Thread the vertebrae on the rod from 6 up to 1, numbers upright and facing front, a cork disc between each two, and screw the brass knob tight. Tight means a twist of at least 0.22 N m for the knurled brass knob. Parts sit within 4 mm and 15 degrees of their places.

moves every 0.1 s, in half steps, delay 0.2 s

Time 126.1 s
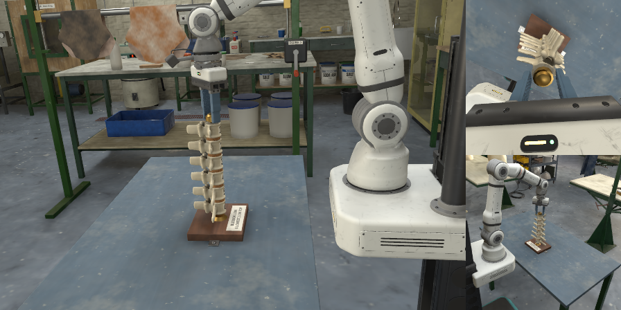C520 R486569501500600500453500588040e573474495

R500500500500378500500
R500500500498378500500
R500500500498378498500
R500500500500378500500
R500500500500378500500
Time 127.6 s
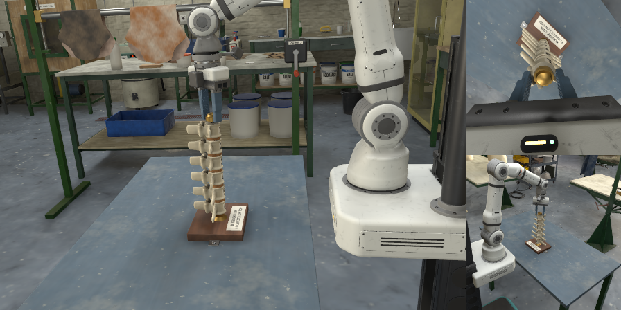C520 R486569501500600500570501429040e572474495

R500500500500378500500
R500498500500378500500
R500498500500378500500
R500500500498378500500
R500500500498378500500
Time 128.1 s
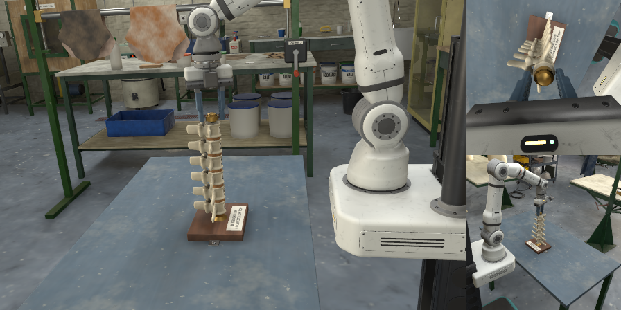C520 R486569501500600500595500531040e572474495

R500500500500386500500
R500500500500426500500
R500500500500470500486
hold
hold
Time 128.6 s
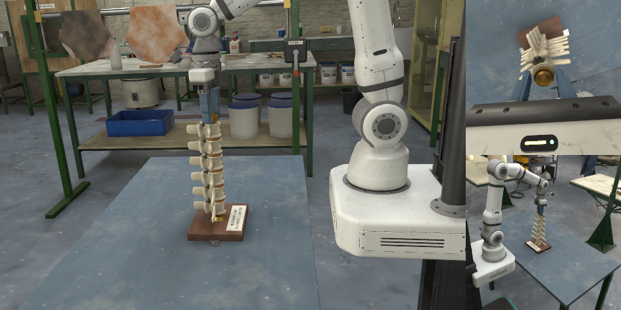C520 R486569500500600500537500593040e572474495

hold
hold
hold
R500500498500510500494
R500500498500550500500
R500500498500594500500
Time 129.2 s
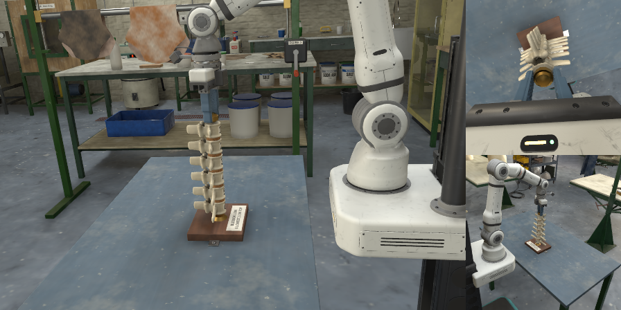C520 R486569501500600500537500593031e572474495

R500500498500618500500
R500500498500624500500
R500500498502624500500
R500500498502624500500
R498500498500624500500
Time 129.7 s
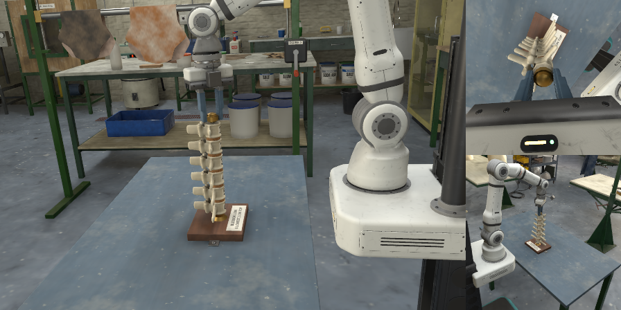C520 R487569501500600500591500541031e572474495

R498500498500624500500
R498500498500622500500
R496500498500622500500
R496500498500624500500
R496500498500624500500
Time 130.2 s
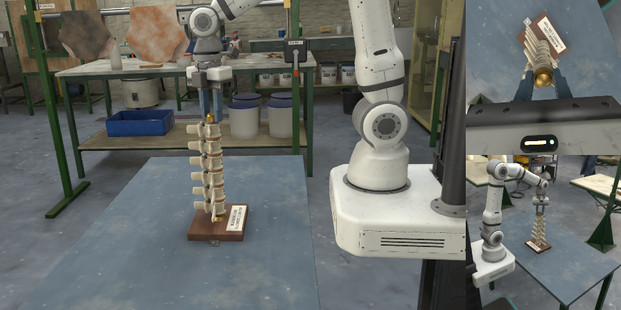C520 R487569501500600500570500429031e573474495

R496500499500624500500
R496500499500624500500
R496500499502624500500
R496500499502624500500
R496500501502624500500
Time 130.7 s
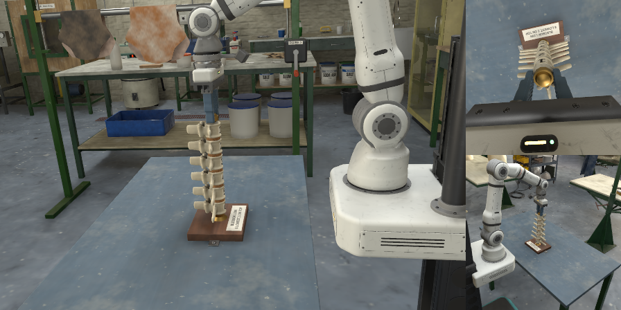C520 R487569500500600500467500406031e572474495

R496500501502624500500
R496500501502624500500
R498500502502624500500
R498500502502624500500
R498500502502624500500
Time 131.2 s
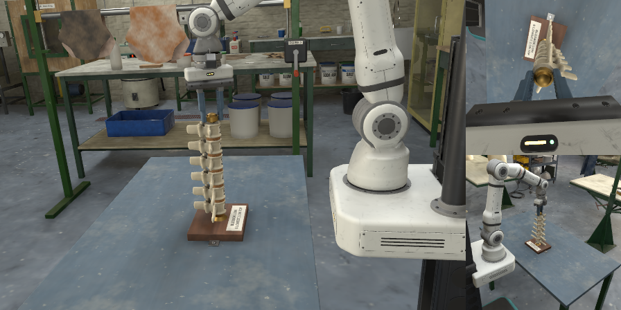C520 R487569500500600499401500487031e572474495

R500500502502622498500
R500500502502622498500
R500500502500622500500
R500500502500614500500
R500500500500574500500
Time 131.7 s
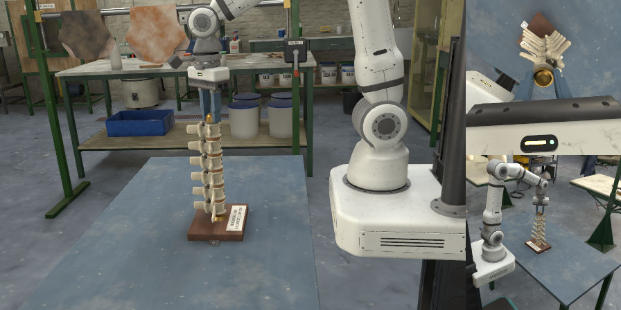C520 R486570500500600500445500583031e572474495

hold
hold
R502500500500500500500
R502500500500500500510
R502500500500500500509
hold
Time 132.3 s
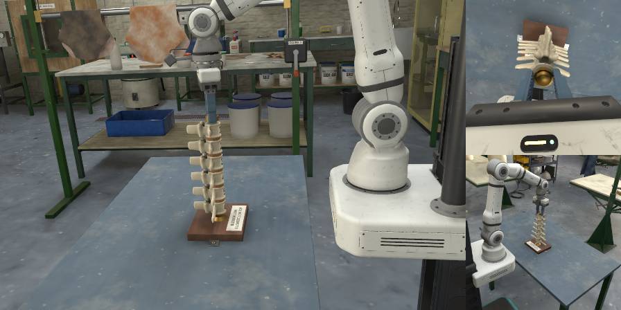C520 R486570501500600500485500599031e572474495

hold
R498500500500492500500
R500500500500452500500
R500500500500406500500
R500500500500382500500
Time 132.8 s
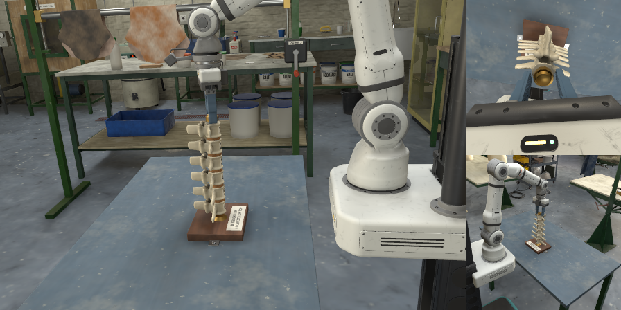C520 R486570501500600500483500599040e572474495

R500500500500378500500
R500500500500378500500
R500498500500378500500
R500498500500378500500
R500500500498378500500
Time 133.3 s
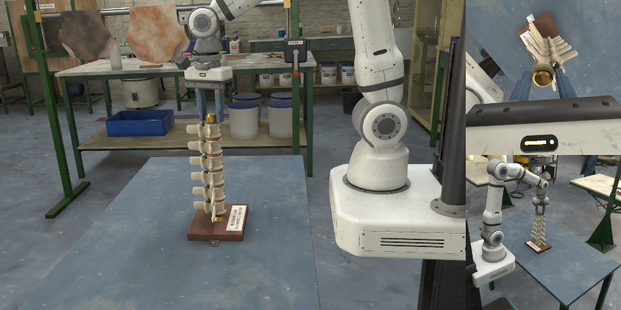C520 R486570501500600500409499541040e572474495

R500500500498378500500
R500500500500378500500
R500500500500378500500
R500500500500378500500
R500500500500378500500
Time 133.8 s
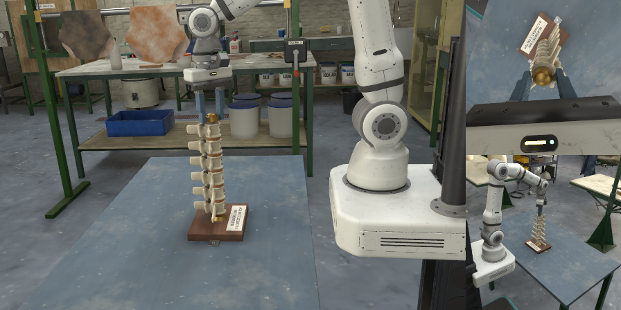C520 R486570501500600500423500437040e572474495

R500500500500378500500
R502498500500378500500
R500498500500378500500
R500500500500378500500
R500500500500378500500
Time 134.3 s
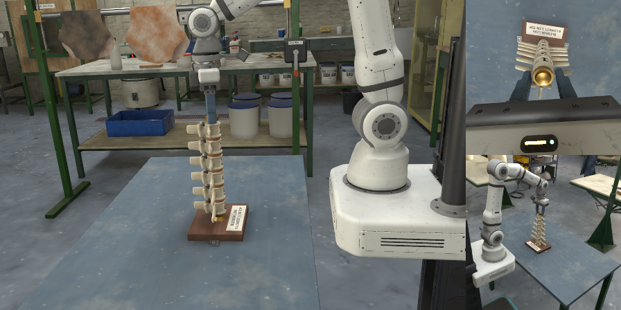C520 R486570501500600500522500402040e572474495

R500500500500378500500
R500500500500378500500
R500500500500378500500
R500500500500378500500
R500500500498376500500
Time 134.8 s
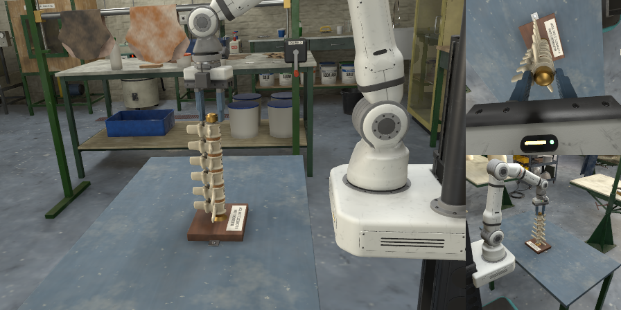C520 R486570501500600500597500476040e572474495

R500500500498376500500
R500500500500378500500
R500498500500386500500
R502498500500428500500
R500500500500472500486
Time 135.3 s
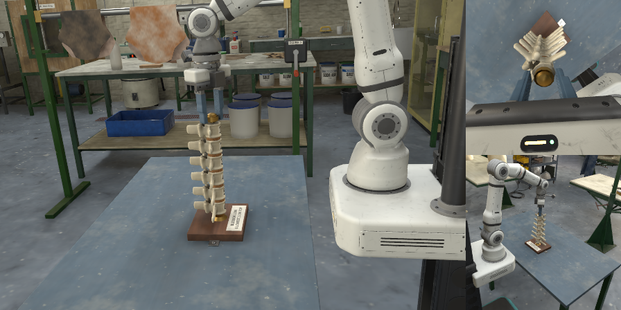C520 R486570501500600500565500576040e572474495

hold
R500500500
hold
hold
hold
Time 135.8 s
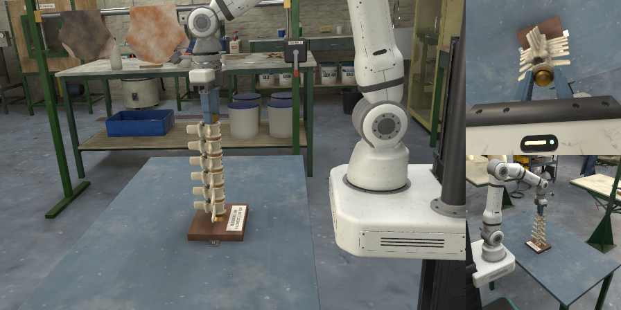C520 R487570501500600501537499593032e572474495

R500500500500508502494
R500500500500550502500
R500500500500594500500
R500500500500616500500
R500500498500622500500
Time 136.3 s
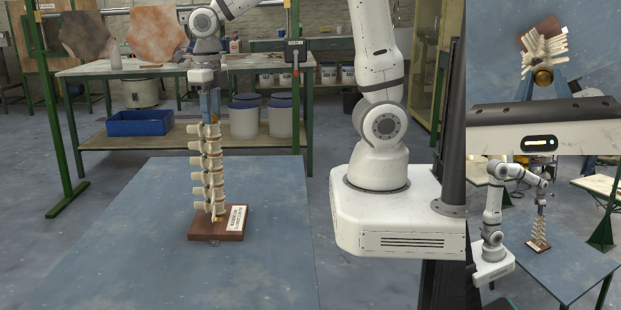C520 R487570501500600501557500582032e572474495

R500500498500622500500
R498500498500622500500
R498500498500622500500
R498500498502622500500
R498500498502622500500
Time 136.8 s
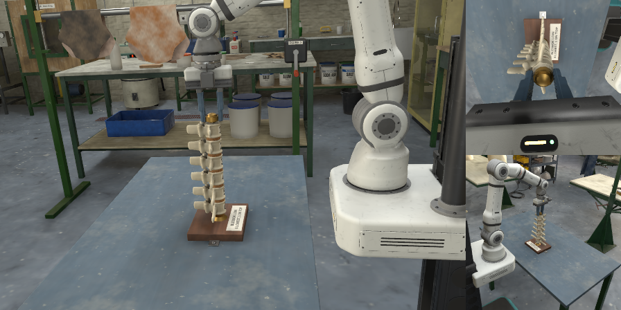C520 R487570501500600500599500486032e572474495

R498500498500624500500
R498500498500624500500
R498500500500622500500
R496500499502622500500
R496500499502622500500
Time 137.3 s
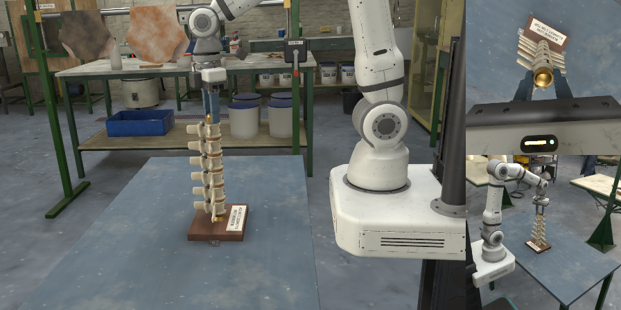C520 R487570501500600500542500409032e572474495

R496500499502622500500
R498500500502622500500
R498500500502622500500
R498500502502622500500
R498500502502622498500
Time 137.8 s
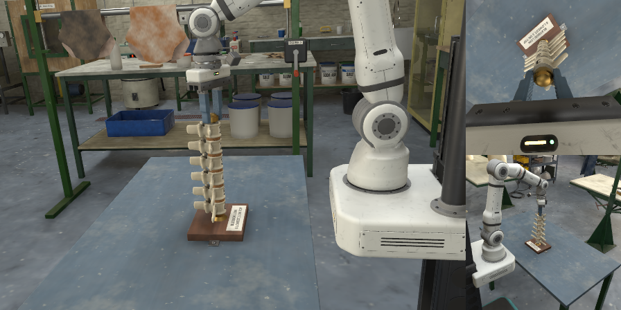C520 R487570500500600499429499429032e572474495

R498500502502622498500
R498500502502622498500
R498500502502622498500
R498500502500622498500
R500500502500622500500
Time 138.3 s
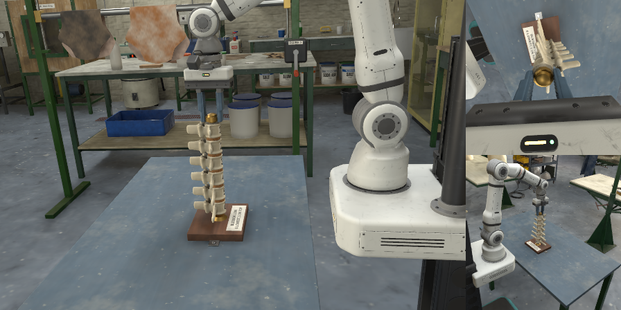C520 R487570500499600500405499531032e572474495

R500500500500622500500
R500500500500614500500
R500500500500574500500
hold
hold
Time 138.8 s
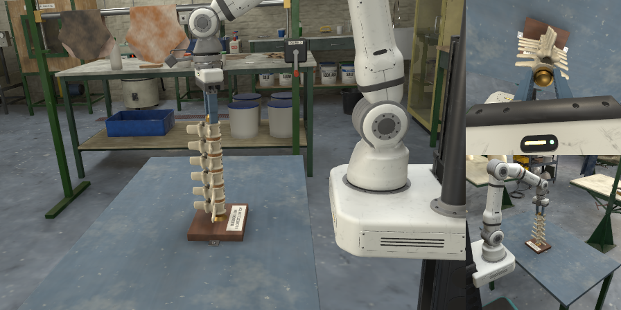C520 R486570501499600500480500598032e572474495

R500500500500500500500
R500500500500500500510
R500500500500500500508
hold
hold
R500500500500492500500
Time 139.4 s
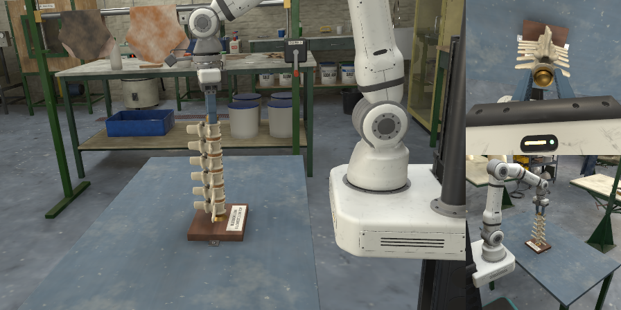C520 R486570501499600500485500599041e572474495

R500500500500452500500
R500500500500406500500
R500500500500382500500
R500500500500378500500
R500500500500378500500
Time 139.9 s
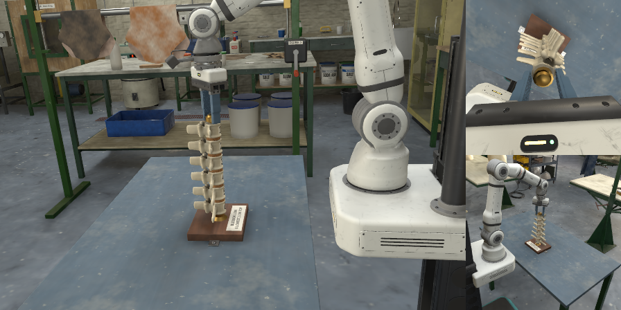C520 R486570501499600500444500583040e572474495

R500500500500378500500
R500498500500378500500
R500498500500378500500
R500500500500378500500
R500500500500378498500
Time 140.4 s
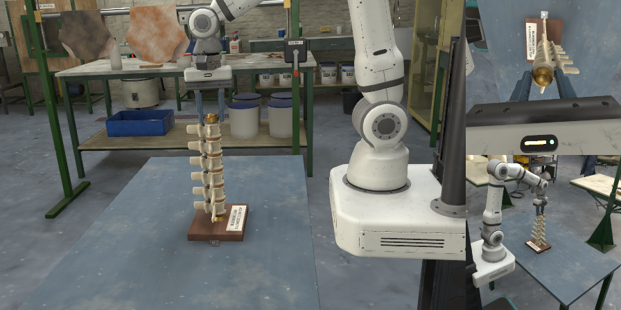C520 R486570501499600500401499487040e572474495

R500500500500378498500
R500500500498378500500
R502500500498378500500
R502500500500378500500
R500500500500378500500
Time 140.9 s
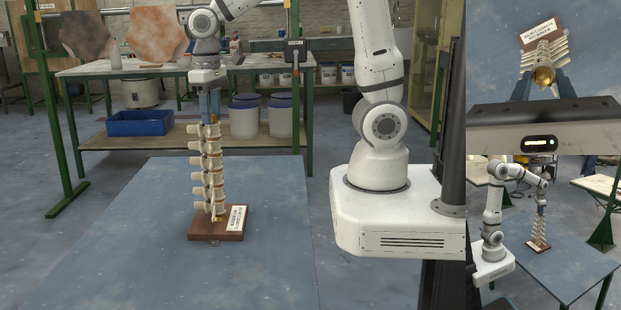C520 R486570501500600500467500405040e572474495

R500500500500378500500
R500498500500378500500
R500498500500378500500
R500500500500378500500
R500500500498378500500
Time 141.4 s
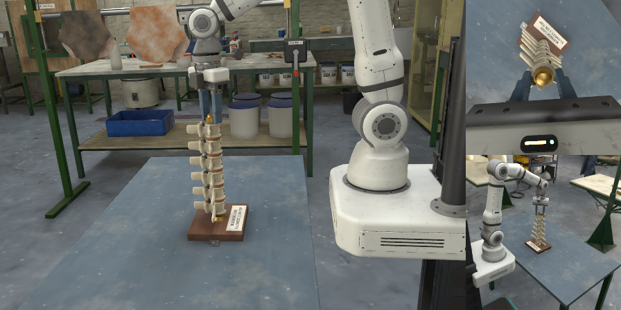C520 R487570501500600500570500429040e572474495

R500500500498378500500
R500500500500378500500
R500500500500376500500
R500500500500376500500
R500500500500378500500
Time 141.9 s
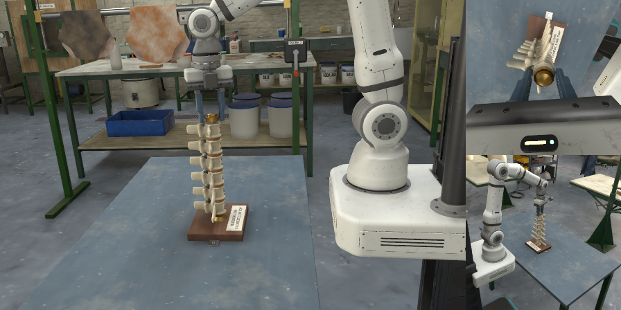C520 R486570501500600500598500520040e572474495

R500500500498386500500
R500498500498428500500
R500498500500472502486
R500500500
R502500500500500500500
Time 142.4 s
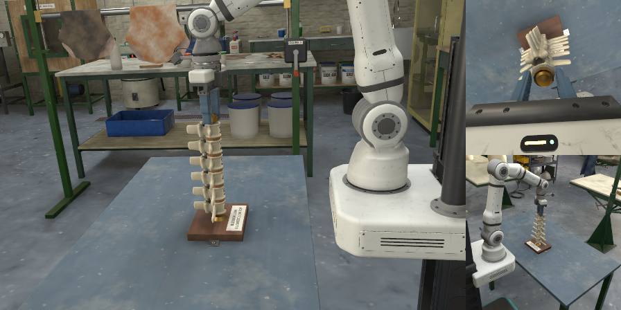C520 R486570501500600500537500593040e572474495

hold
hold
hold
R498500500500508500500
R498500500500550500500
R498500500500594500500
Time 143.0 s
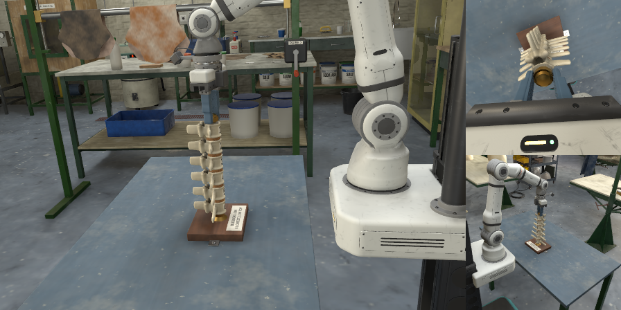C520 R487570501500600500537500593030e572474495

R498500500500618500500
R498500500502622500500
R498500500502624500500
R498500500500624500500
R498500500500624500500
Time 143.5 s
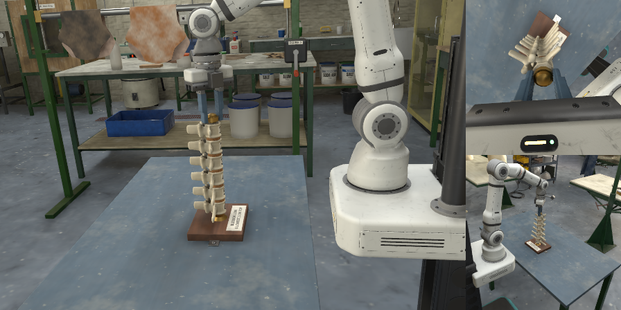C520 R487570501500600500591500541030e572474495

R498500500500624500500
R498500500500624500500
R498500500500624500500
R498500500500624500500
R498500500500624500500
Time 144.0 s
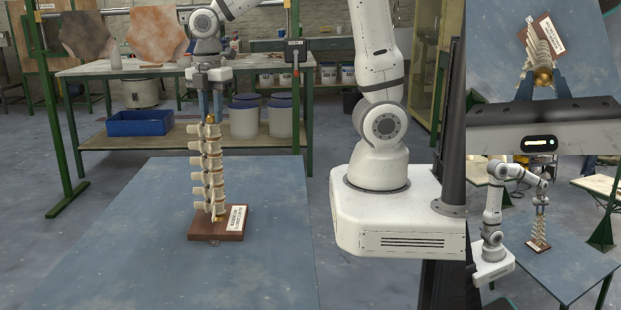C520 R487570501500600500584500445030e572474495

R498500500502624500500
R498500500502624500500
R498500500500622500500
R498500500500622500500
R498500500500622500500
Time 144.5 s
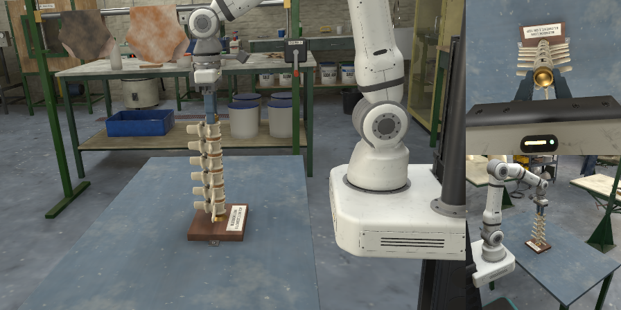C520 R487570501500600500477500403030e572474495

R498500500500624500500
R498500500502624500500
R498500500502622500500
R498500500500622500500
R498500500500622500500
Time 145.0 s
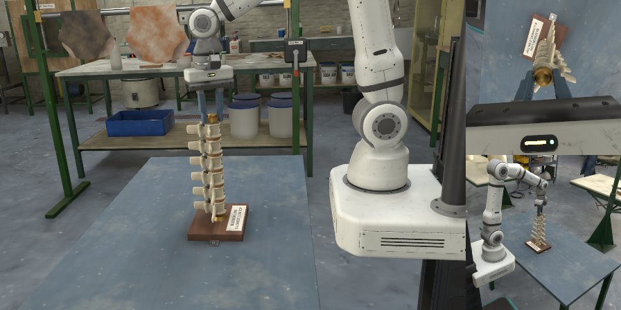C520 R487570501500600500403500477030e572474495

R498500500500622500500
R498500500500622500500
R498500500500624500500
R498500500502614500500
R498500500502574500500
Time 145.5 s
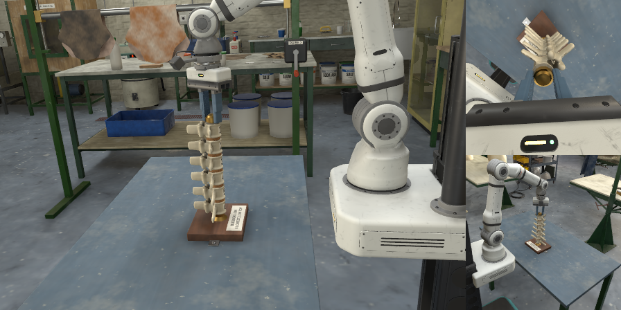C520 R487570501500600500436500577030e572474495

hold
hold
hold
R498500500500500500510
hold
hold
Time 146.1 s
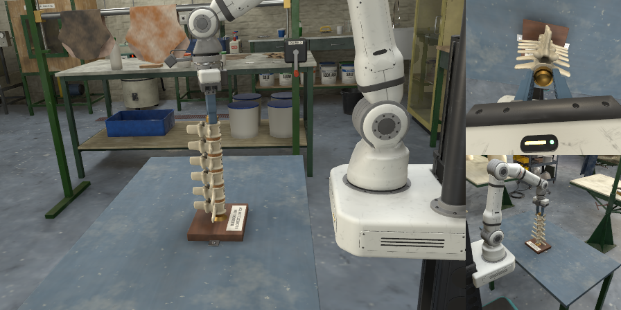C520 R487570501500600500486500599030e572474495

hold
hold
hold
R500500500500472500500
R500500500500426500500
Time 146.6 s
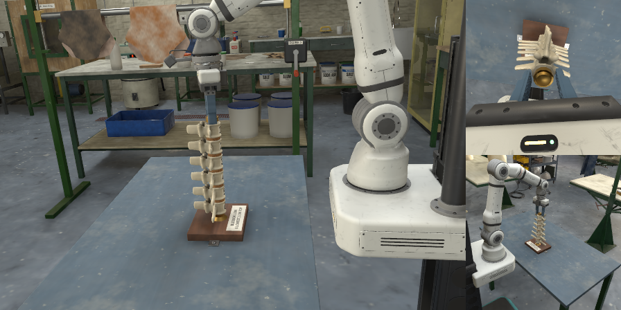C520 R486570501500600500486500599040e572474495

R502500500500392500500
R502500500500380500500
R500500500498378500500
R500500500498378500500
R500500500498378500500
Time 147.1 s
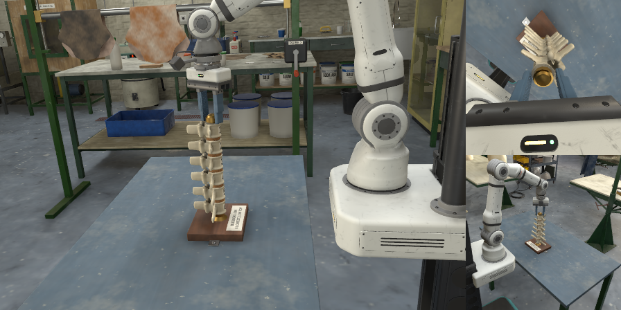C520 R487570501500600501420500560040e572474495

R500500500500378500500
R500500500500378500500
R500500500500378500500
R500500500498378500500
R500498500498378500500
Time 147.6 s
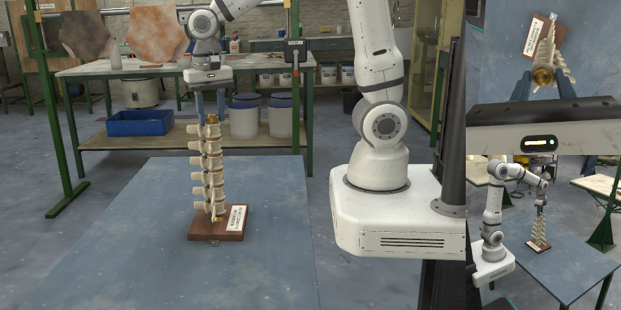C520 R486570501500600500410500456040e572474495

R500500500500378500500
R500500500500378500500
R500500500500376500500
R500500500500378500500
R500500500500378500500
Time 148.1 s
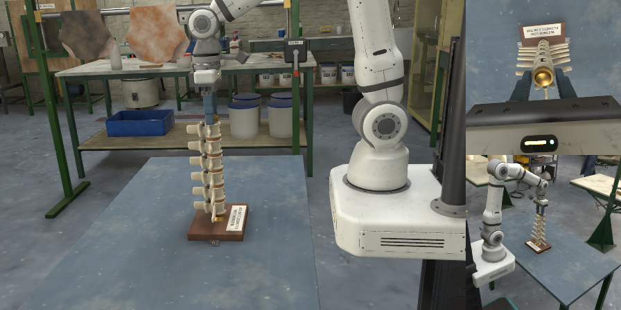C520 R486570500500600500500500400040e572474495

R502498500498378500500
R500498500498378500500
R500500500500378500500
R500500500500378500500
R500500500500378500500
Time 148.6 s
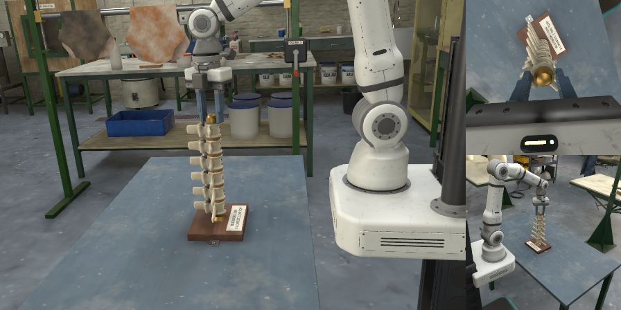C520 R486570501500600500589500455040e572474495

R500500500500378500500
R500500500500378500500
R500500500498378500500
R500500500498378500500
R500500500500404500500
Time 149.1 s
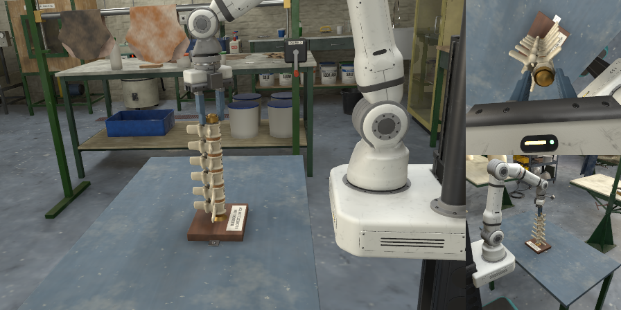C520 R486570500500600500580500560040e572474495

R500498500500450502500
R500498500500486502486
hold
hold
hold
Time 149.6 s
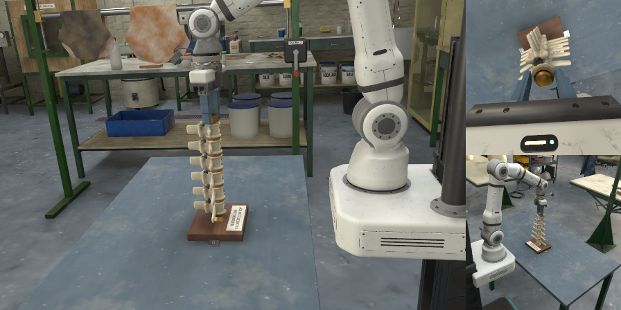C520 R486570501499600500537500593035e572474495

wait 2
R500500498500526500500
R500500498500574500500
R500500498500608500500
R500500498500622500500
R500500498500624500500
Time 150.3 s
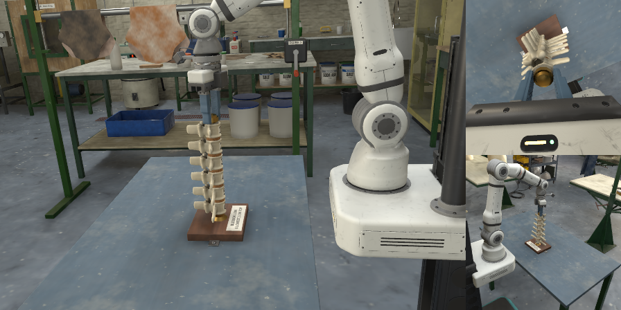C520 R486570501499600500557500582032e572474495

R500500498500624500500
R498500498500624500500
R498500498500624500500
R498502498500624500500
R498502498500624500500
